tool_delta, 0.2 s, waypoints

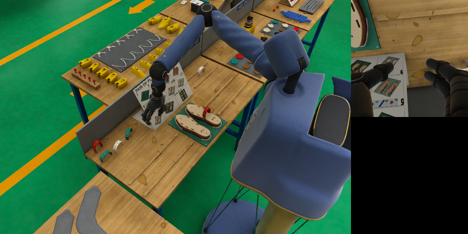R -119 1327 1188, -14 99 6, -72 -6 -69, 69, tips 0 -46 177, 15 45 178, -15 45 178. Base. Camera 1484, 0 74 67, 100 0 0

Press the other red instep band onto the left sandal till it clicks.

R481550508499497499501t500500500m500500500 B500500500
